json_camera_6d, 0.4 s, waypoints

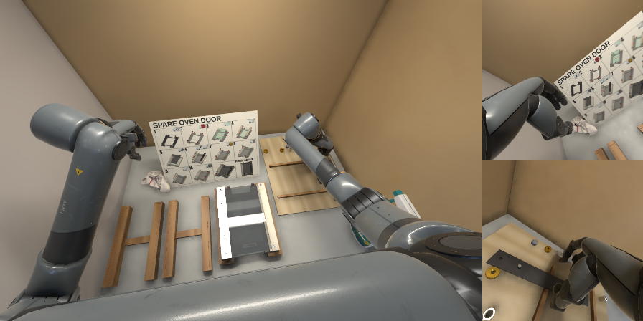R 344 -38 838, 0 57 82, 100 -3 2, 28, tips 18 14 110, 26 74 109, 6 44 74, -13 40 67. L -303 -33 543, 0 57 82, 14 81 -56, 35, tips 17 -21 123, 26 -72 125, 6 -73 125, -13 -40 66. Base. Camera 721, 0 -57 -82
{"right": {"position": [0.344, -0.038, 0.838], "rotation": [-0.039, -0.822, 0.569, 0.999, -0.035, 0.019], "gripper": 0.028, "thumb": [0.018, 0.014, 0.110], "index": [0.026, 0.074, 0.109], "middle": [0.006, 0.044, 0.074], "ring": [-0.013, 0.040, 0.067]}, "left": {"position": [-0.303, -0.033, 0.543], "rotation": [0.991, -0.112, 0.079, 0.137, 0.814, -0.565], "gripper": 0.035, "thumb": [0.017, -0.021, 0.123], "index": [0.026, -0.072, 0.125], "middle": [0.006, -0.073, 0.125], "ring": [-0.013, -0.040, 0.066]}, "base": [0.000, 0.000, 0.000]}

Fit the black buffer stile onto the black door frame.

{"right": {"position": [0.344, -0.033, 0.845], "rotation": [-0.039, -0.822, 0.569, 0.999, -0.035, 0.019], "gripper": 0.026, "thumb": [0.017, 0.017, 0.109], "index": [0.027, 0.073, 0.108], "middle": [0.006, 0.044, 0.074], "ring": [-0.013, 0.040, 0.066]}, "left": {"position": [-0.303, -0.033, 0.544], "rotation": [0.991, -0.112, 0.079, 0.137, 0.814, -0.565], "gripper": 0.035, "thumb": [0.016, -0.021, 0.123], "index": [0.026, -0.073, 0.124], "middle": [0.006, -0.074, 0.125], "ring": [-0.013, -0.041, 0.065]}, "base": [0.000, 0.000, 0.000]}
